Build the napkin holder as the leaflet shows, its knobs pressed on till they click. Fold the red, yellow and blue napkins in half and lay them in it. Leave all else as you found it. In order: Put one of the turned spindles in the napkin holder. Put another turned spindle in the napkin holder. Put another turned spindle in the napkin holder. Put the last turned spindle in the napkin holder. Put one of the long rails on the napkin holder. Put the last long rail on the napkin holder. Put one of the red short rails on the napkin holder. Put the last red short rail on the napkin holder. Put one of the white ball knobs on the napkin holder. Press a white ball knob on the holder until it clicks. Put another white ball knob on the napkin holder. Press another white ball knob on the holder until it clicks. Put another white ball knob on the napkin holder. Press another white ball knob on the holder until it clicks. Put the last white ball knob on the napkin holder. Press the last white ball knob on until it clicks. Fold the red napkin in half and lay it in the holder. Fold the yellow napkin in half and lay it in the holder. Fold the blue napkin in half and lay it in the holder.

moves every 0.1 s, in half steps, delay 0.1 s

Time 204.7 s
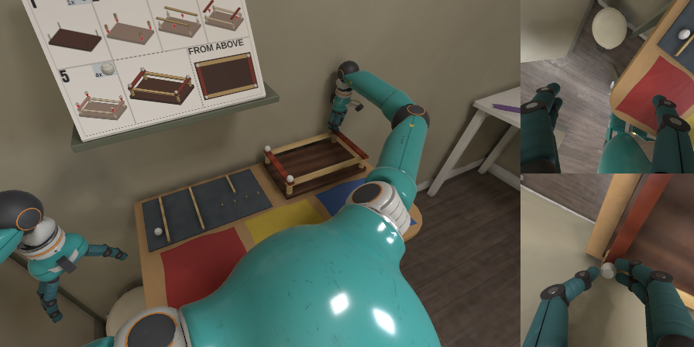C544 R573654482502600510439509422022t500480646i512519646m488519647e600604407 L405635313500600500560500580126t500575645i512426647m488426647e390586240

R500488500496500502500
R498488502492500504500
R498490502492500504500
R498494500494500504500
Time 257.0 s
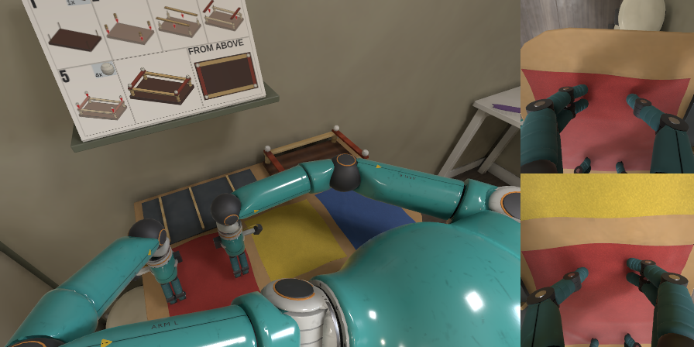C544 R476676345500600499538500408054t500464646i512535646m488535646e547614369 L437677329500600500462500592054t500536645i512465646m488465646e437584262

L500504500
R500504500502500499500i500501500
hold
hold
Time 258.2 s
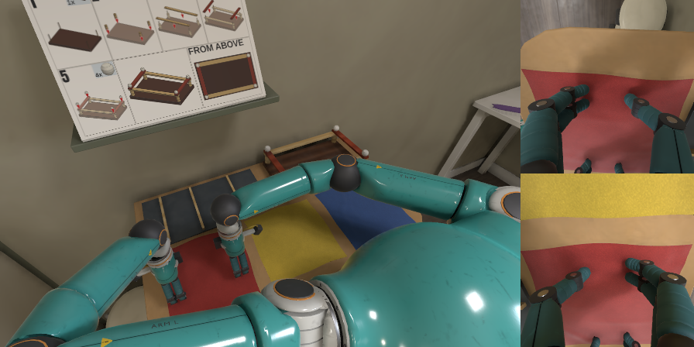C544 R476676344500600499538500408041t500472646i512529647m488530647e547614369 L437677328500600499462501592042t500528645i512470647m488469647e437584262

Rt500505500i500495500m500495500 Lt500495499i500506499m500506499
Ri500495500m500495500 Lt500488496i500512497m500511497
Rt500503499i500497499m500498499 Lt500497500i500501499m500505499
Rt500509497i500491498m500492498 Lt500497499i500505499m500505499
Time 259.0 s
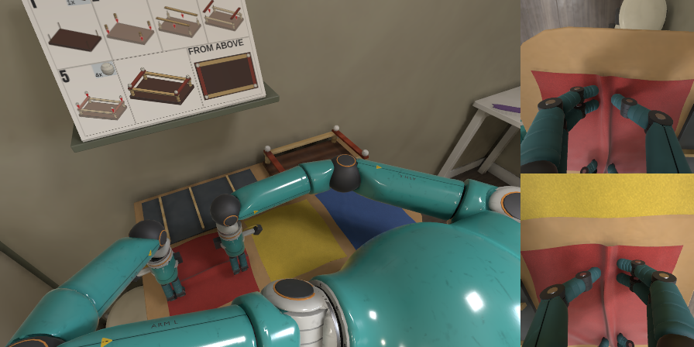C544 R476676345500600500538500408019t500484643i512521646m488520645e547614369 L437678329500600500462500592004t500508640i512486643m488488643e436585263

Rt500504499i500495499m500496499 Li500492504
Rt500497501i500499501m500501501 Lt500517507i500491504m500489505
Rm500501501 Lt500507502i500492502m500492502
Lt500504501i500493502m500492502
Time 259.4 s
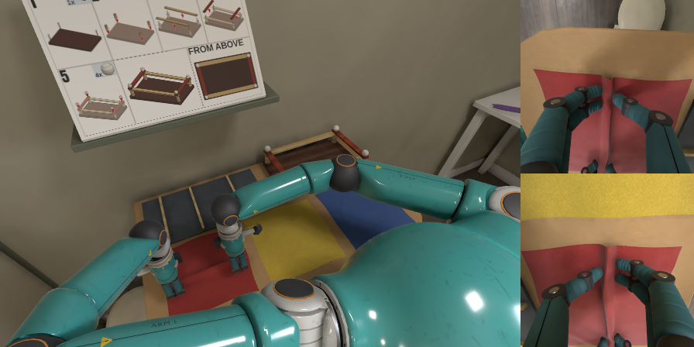C544 R476676345500600500538500408019t500483644i512520646m488518646e547614369 L437677329500600500462500592017t500519645i512484646m488485646e437584262

R500502500 L500500500t500504501m500492502
Li500494502
Rm500502501 Lt500501500i500495501m500494501
Ri500501501 Lt500499500
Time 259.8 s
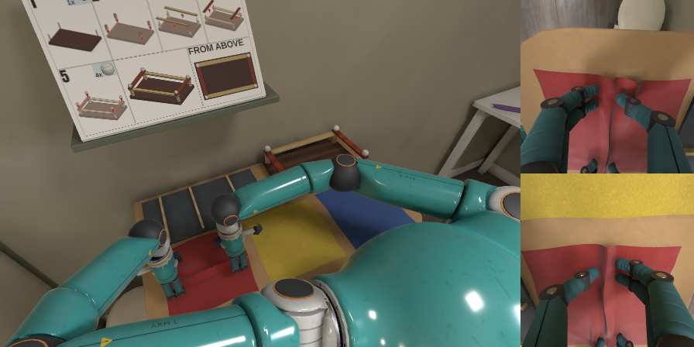C544 R476676345500600500538500408023t500479645i512519646m488519646e547614369 L437677329500600500462500592026t500522646i512479647m488479647e437584262

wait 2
R500502500m500502501 Lm500498501
Li500498501
Rm500502501
L499500498m500499501
R500504500i500501500 L499498498i500499501
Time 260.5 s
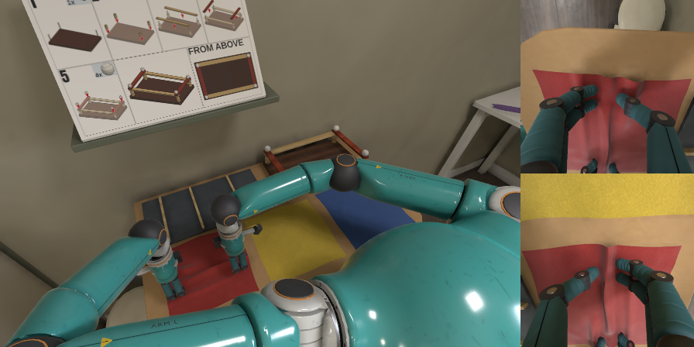C544 R476676345500600500538500408023t500479645i512520647m488520647e547614369 L437677329500600500462500592026t500521646i512479647m488478647e437584262

L499494498
R498504501m500503501 L500492500i500501500m500501500
L500492500i500502499m500502499
L500494500i500502499
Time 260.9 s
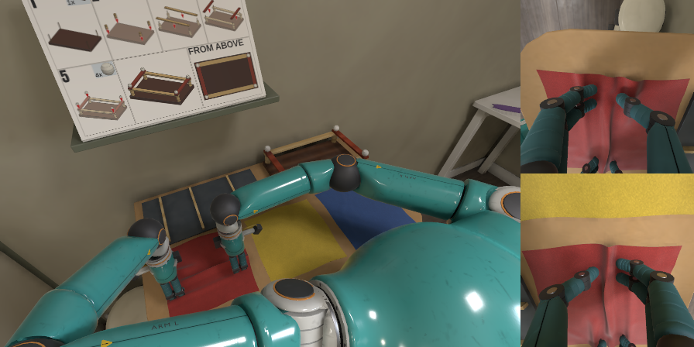C544 R476676345500600500538500408024t500479645i512520647m488520647e547614369 L437676329500600500462500592026t500521646i512478648m488478648e437584262

R499506498 Lm500502499
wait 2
Rt500501500i500499500m500500501 Lt500501500i500499500m500499500
Rt500505500i500495500m500496500 Lt500510500i500491500m500490500
Rm500495500 Lt500518500i500483500m500482500
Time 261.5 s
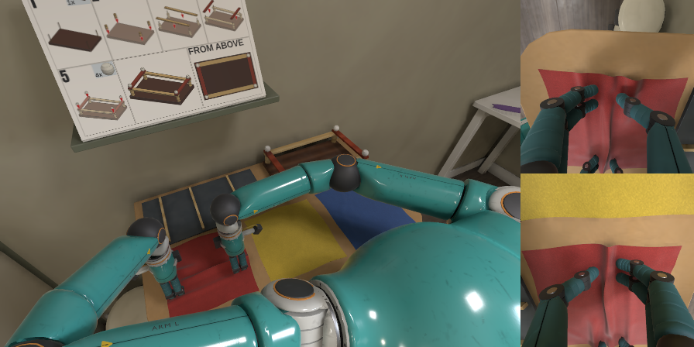C544 R476676345500600500538500408023t500480645i512520647m488519647e547614369 L437675329500600500462500592026t500522646i512479647m488479647e437583261

Rt500505500i500495500m500495500 Lm500484500
Rt500505500i500495500m500495500
Rt500505500i500495500m500495500
Rt500505500i500494500m500494500
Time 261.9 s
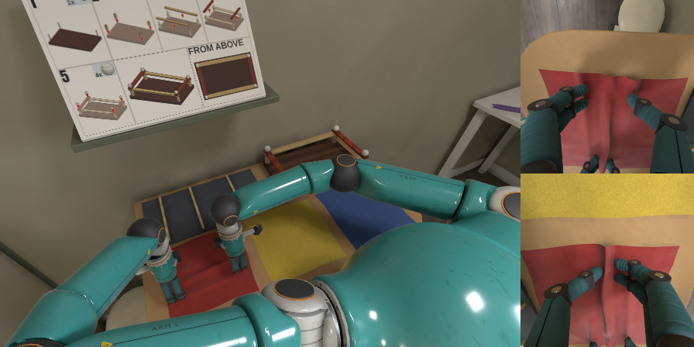C544 R476676345500600500538500408014t500486645i512517647m488516647e547614369 L437675329500600500462500592058t500538646i512463647m488463647e437583261

R497506505t500505500i500494499
Rt500505500i500499499m500494499
Rt500505500m500498499
Rt500505500
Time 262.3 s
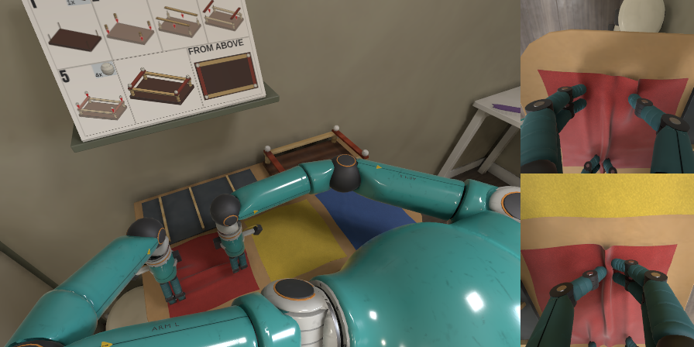C544 R476676345500600499539500408005t500492645i512513646m488515647e547614369 L437675329500600500462500592059t500539646i512463647m488462647e437583261

Rt500505500
Rt500505500m500499500
Rt500504498i500497499m500495499
Rt500508495i500492498m500491497
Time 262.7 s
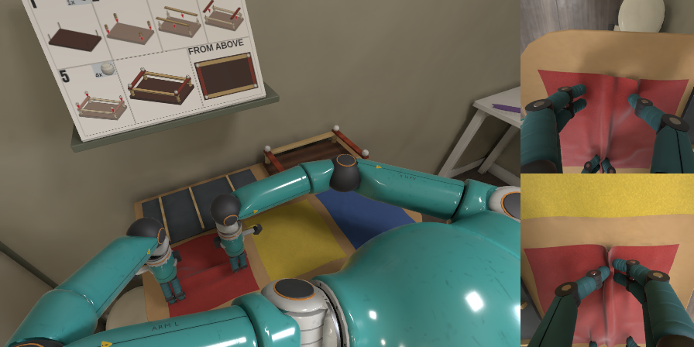C544 R476676345500600500538500408003t500496646i512515646m488516647e547614369 L437675329500600500462500592059t500539646i512463647m488462647e437583262

Rt500512492i500489496m500486495
Rt500510495i500491497
Rm500491497
hold
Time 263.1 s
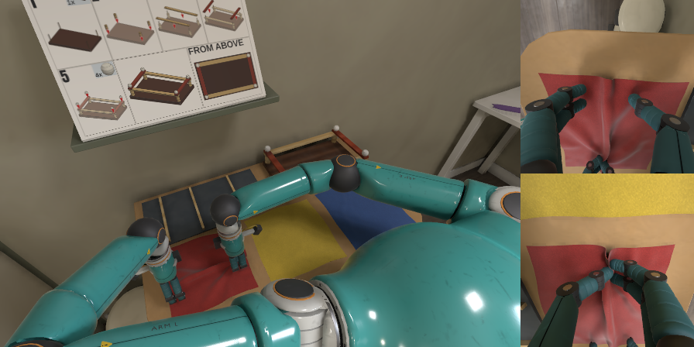C544 R476676345500600500538500408000t500500643i512511645m488511645e547614369 L437675329500600500462500592059t500539646i512463647m488462647e437583261

hold
L500502500t500498500i500502500m500502500
L501504502t500495500i500505500m500505500
L501506502
L501508504t500495500i500505500m500505500
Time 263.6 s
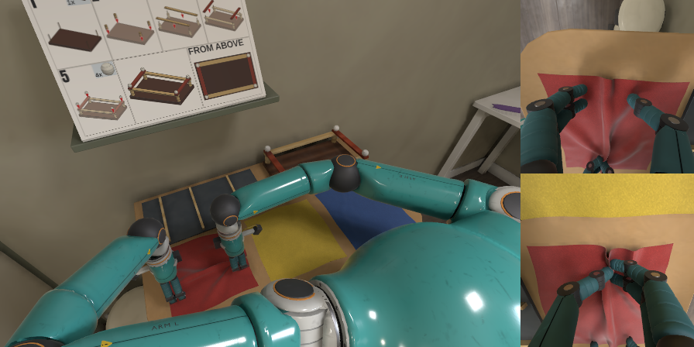C544 R476676345500600500538500408000t500500643i512511645m488511645e547614369 L437676329500600500462500592053t500536646i512466647m488465647e437584262

L501508504t500495500i500505500m500505500
L501508504t500497499i500502499m500502499
L501506502t500493498i500506499m500506499
L501504502t500497500i500502500m500502500
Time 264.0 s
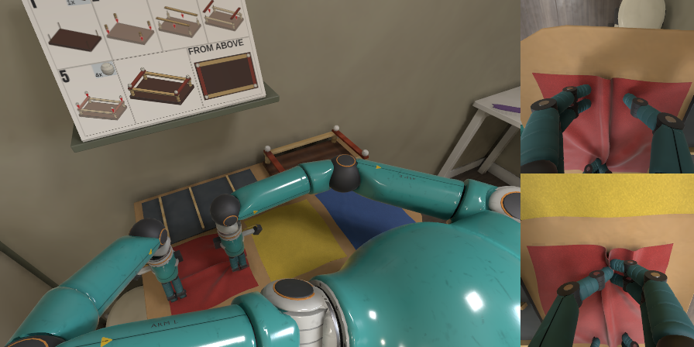C544 R476676345500600500538500408000t500500643i512511645m488511645e547614369 L437677330500600500462500592045t500531645i512469646m488469646e436584263

L501504502t500493499i500506500m500505500
Lt500490498i500510499m500508499
Lt500502500i500501500m500500501
hold
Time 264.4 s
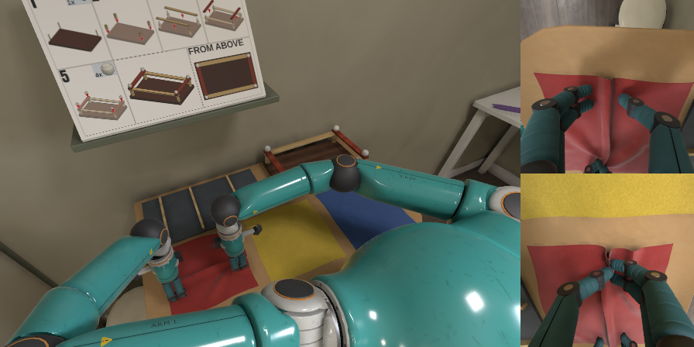C544 R476676345500600500538500408000t500500643i512511645m488511645e547614369 L437677330500600499461500592032t500523644i512472646m488475646e436585263

Lt500500502i500500501m500502501
Lt500497501i500499500m500504500
hold
Lt500495500i500499500m500505500
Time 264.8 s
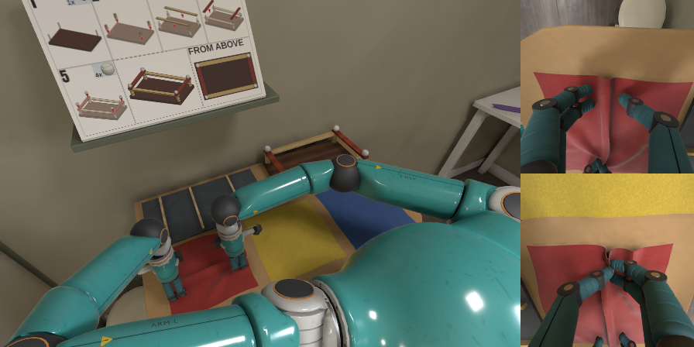C544 R476676345500600500538500408000t500500643i512511645m488511645e547614369 L437677330500600500462500592034t500524645i512471646m488475647e436585263

Lt500495500
Lt500495500m500501500
Lt500495500
Lt500495500m500499500
